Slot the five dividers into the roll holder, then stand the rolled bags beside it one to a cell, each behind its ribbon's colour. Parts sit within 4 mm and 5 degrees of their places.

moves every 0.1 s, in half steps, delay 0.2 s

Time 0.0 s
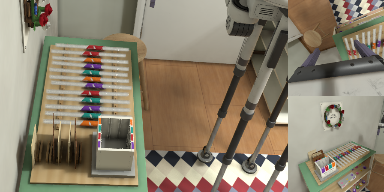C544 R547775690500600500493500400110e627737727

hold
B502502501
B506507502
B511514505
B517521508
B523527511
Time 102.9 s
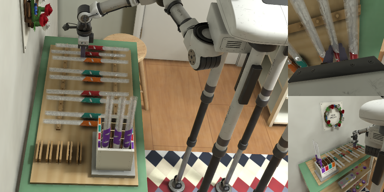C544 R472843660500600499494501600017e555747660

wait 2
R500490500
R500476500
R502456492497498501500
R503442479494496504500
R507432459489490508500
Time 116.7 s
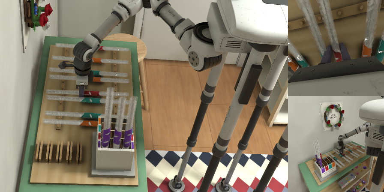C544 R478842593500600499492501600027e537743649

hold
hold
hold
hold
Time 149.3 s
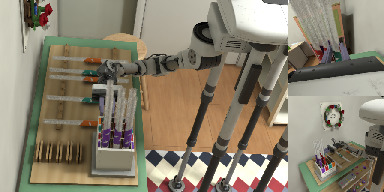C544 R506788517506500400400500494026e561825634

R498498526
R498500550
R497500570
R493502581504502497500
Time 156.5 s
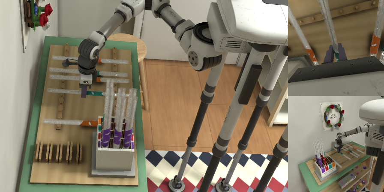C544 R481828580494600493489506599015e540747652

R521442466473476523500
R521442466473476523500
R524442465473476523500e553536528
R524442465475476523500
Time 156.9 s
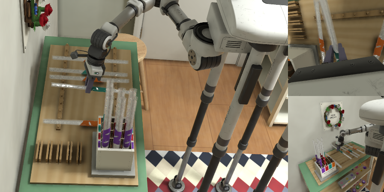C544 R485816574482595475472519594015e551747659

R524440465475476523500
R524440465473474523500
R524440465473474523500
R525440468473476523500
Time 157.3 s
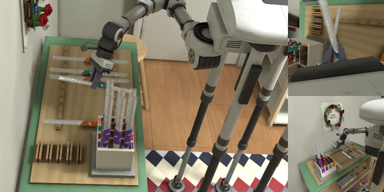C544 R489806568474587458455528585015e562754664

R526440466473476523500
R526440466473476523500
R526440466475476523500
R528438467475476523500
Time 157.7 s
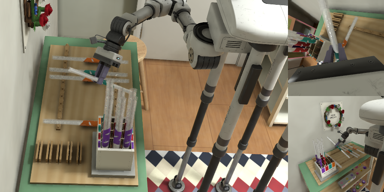C544 R495792560470571436435534568015e570764667

R528438467473474523500
R528438467474474521500
R528438467474476521500
R529438468475476523500
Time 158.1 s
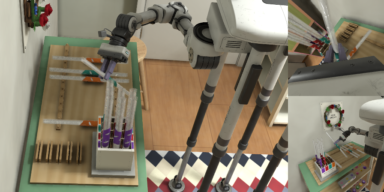C544 R500780554472554420419532550015e572776666

R531438468475476523500
R531438468473474523500
R529438468473476523500
R527444462473476523500
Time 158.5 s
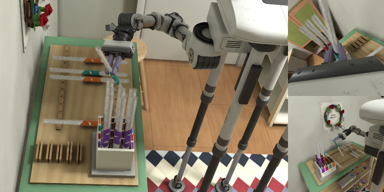C544 R506767547480535409408525530015e570788663

R528450452475476523500
R525464432476476522500
R519476416476476522500
R514490409480480517500
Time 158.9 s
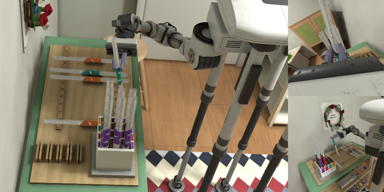C544 R512756540492516402402514510015e563799656

R509496413485486513500
R506500434490494506500
R503502457494498504500
R501502480
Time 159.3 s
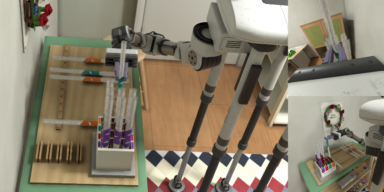C544 R515753523505502400400502495015e549805645

hold
hold
R500500500
hold
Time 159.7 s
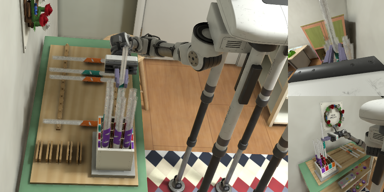C544 R516753517506500400400500494015e545805642

hold
R500508500
R500520500
R499544502
R499566502
R500586500
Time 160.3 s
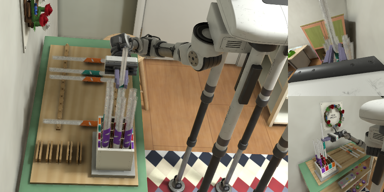C544 R516755517506500400400500494015e546807642

R500594500502498501500
R500598500
R500592500
R500576500
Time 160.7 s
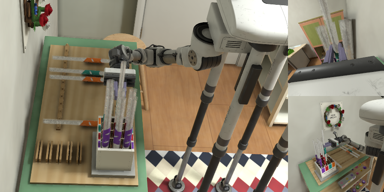C544 R516767517505499400400500495015e556819638

R500558500
R500536500
R500518500500500500511
R500506500
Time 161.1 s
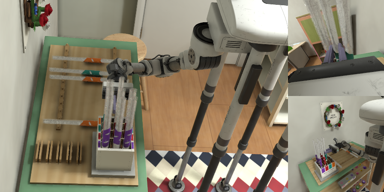C544 R515785517506499400400500494015e567827635

hold
hold
hold
hold
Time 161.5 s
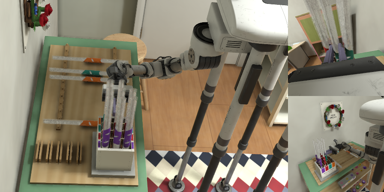C544 R516788517506499400400500494021e568828634

hold
hold
hold
R499500511
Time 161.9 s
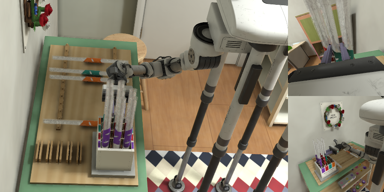C544 R515788517506499400400500494026e568828634

R498500526
R497500552
R494500571
R493502583504504497500
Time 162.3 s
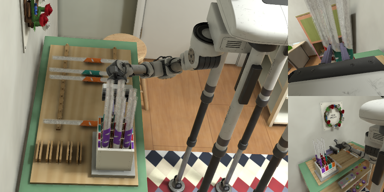C544 R515788519506499400400500494026e570828635

R488504583507506495500
R482510578512510488500
R475516570517516484500
R471520564523522480500
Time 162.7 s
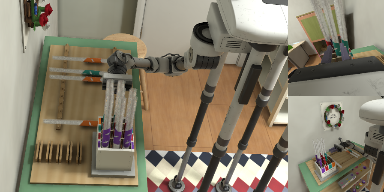C544 R514788534504502400400502496026e579827640

R470520561524524478500
R468520560525524477500e517444546
R468522560525524477500
R468522560527524477500
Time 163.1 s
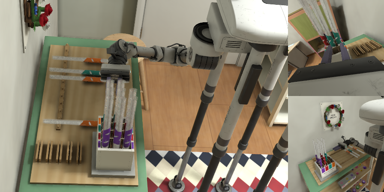C544 R508792548491516402402514511026e584818649

R470522561527524477500
R469522563527526477500
R469522563525526477500
R469522563525524477500
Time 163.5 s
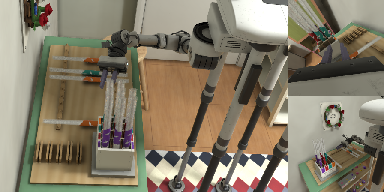C544 R503796558481533407407524528026e587805658

R471522564525524477500
R474522563527524477500
R474524563527524477508
R473528565527524477500
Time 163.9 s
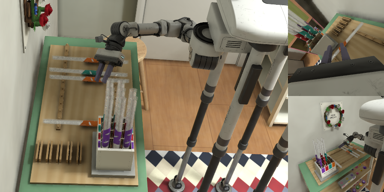C544 R496801572472554421420533550026e587790665

R473534565526526475500
R474536565526526475500
R475536564527524477500
R474536565527524477500
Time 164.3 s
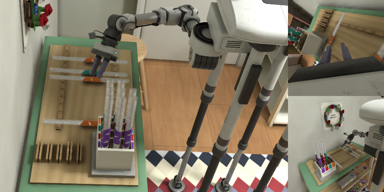C544 R490806585470572437436534569034e585776668

R474538565527524477500
R474536565527524477500
R477536565527524477500
R477534565527526477500e458460490
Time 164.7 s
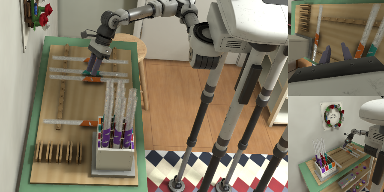C544 R485814598474586456454529584034e579764669

R479536565527526477500e451470487
R479534565525524477500e450468484
R477532565525524477500e443470481
R481534562525524477500
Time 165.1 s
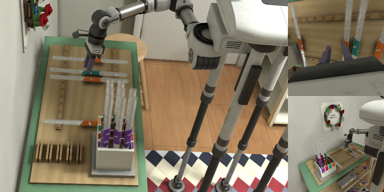C544 R481821611483596476473519595034e571756667

R482526554523520480500
R489520541518516486500
R491512527511510492500
R496506513506506496500
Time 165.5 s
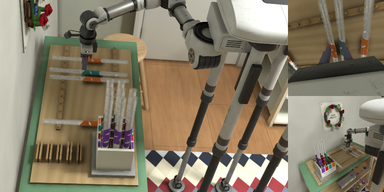C544 R477827623496600494491506599034e560751663

hold
hold
hold
R500500500
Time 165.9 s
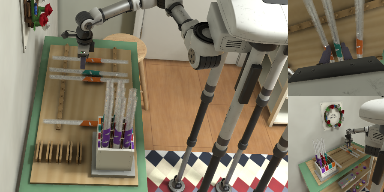C544 R475829627500600500496500600034e557750662

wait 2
R500516500
R499534502
R499556502
R499564502
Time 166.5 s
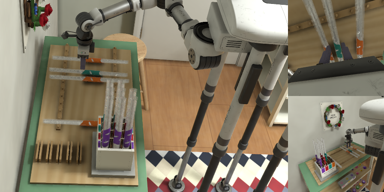C544 R475831627500600500496500600034e557751662

R500554500
R500534500
R500514500500500500500
hold
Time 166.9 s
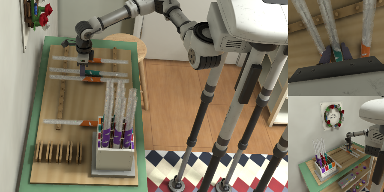C544 R475842627500600499496501600034e555757661

hold
R500500500500500500479
hold
hold
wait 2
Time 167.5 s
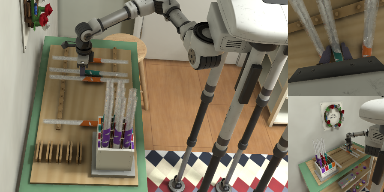C544 R475843627500600499496501600034e555758661

hold
hold
hold
R500490500
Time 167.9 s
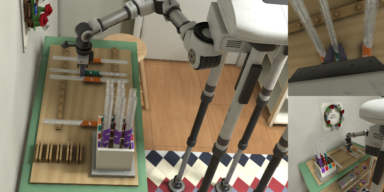C544 R475843627500600499496501600015e555758661

R501476498500500500497
R503456495497498501500
R506442487494496504500
R513432473489490508500
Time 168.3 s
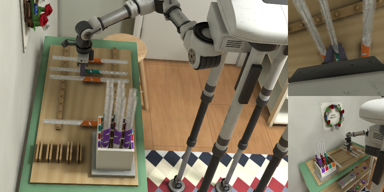C544 R475841627500600499496501600015e555756661

R519432461485486513500
R525436445480480519500
R528440438476478522500
R531442433475476523500
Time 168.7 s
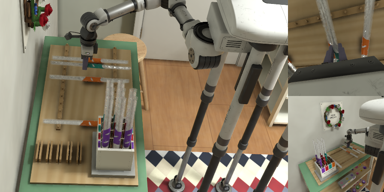C544 R478827621493599491488508599015e561752664

R532442431473476523500
R534444432473474523500
R534444432473474523500
R534442432473476523500
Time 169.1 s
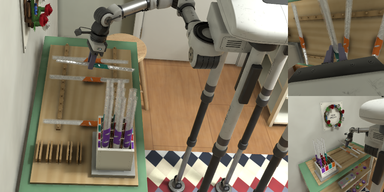C544 R484815607481594472470521593015e574753667

R534440432473476523500e539546506
R534440432473476523500e535552502
R534440432473476523500e529554501
R534438432475476523500e521552497
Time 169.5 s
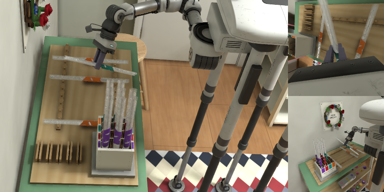C544 R491803594473584452450530581015e583760669

R536444431476476522500e515560496
R535438433473474523500e510554494
R537440434473474523500e504554493
R537438434473476523500
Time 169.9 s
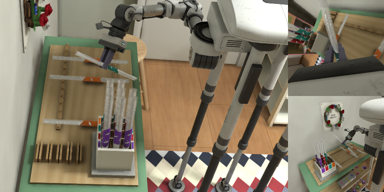C544 R498791580470569435433533566015e588771669

R538438432473476523500
R538438432473476523500
R537438434473474523500
R539438434473474523500
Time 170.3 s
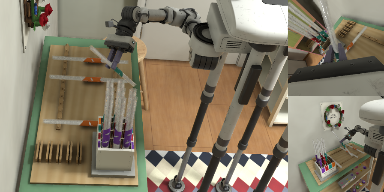C544 R505780569472554420420532550015e588781667

R539438434473476523500
R541436435475476523500
R541438435475476523500
R538442432473476523500
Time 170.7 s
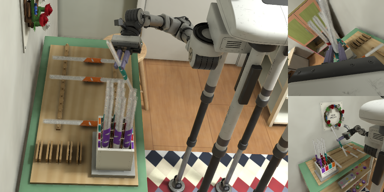C544 R514766554481532407407525527015e582791664

R534450426473476523500
R530462412473476523500
R524476402476478522500
R517490401480480517500
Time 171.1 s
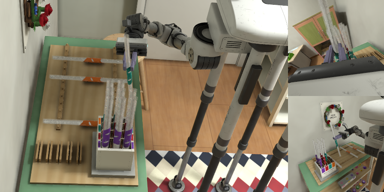C544 R522755540494513401401512508015e570799658

R510498411487486514500
R504502433492492507500
R503502457496496505500
R501502480
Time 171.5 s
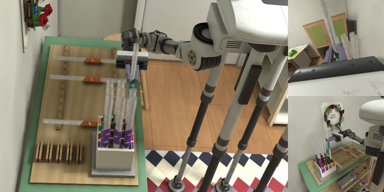C544 R525753521505501400400501495015e554804649

hold
hold
hold
R500500500
hold
